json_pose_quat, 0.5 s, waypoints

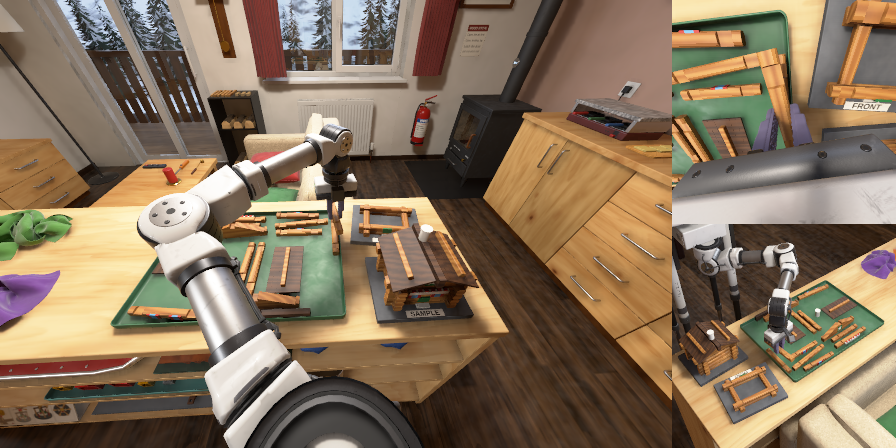R 778 -7 99, -1 1 -100, 17 -99 -1, 19. Base. Camera 254 -1 530, 74 -1 -67, -2 -100 0
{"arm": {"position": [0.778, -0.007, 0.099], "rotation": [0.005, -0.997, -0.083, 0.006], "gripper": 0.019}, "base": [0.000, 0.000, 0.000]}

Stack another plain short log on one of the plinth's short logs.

{"arm": {"position": [0.830, -0.111, 0.084], "rotation": [0.005, -0.998, 0.056, 0.003], "gripper": 0.011}}
